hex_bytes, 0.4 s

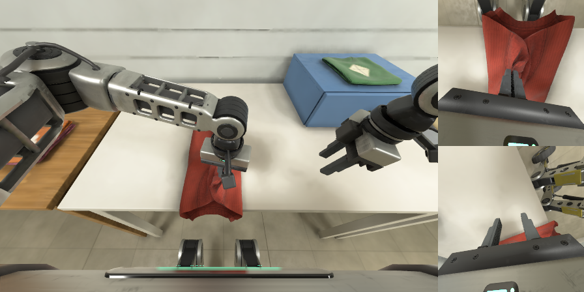R 267 308 195, -19 98 7, -36 0 -93, 42. L 12 382 201, -3 100 1, -97 -3 22, 3. Base. Head 0 52. Camera 1219, 0 78 62, 100 0 0

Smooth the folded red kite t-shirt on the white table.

8008008008008008009DC81087377F800800800FFF800800800800800
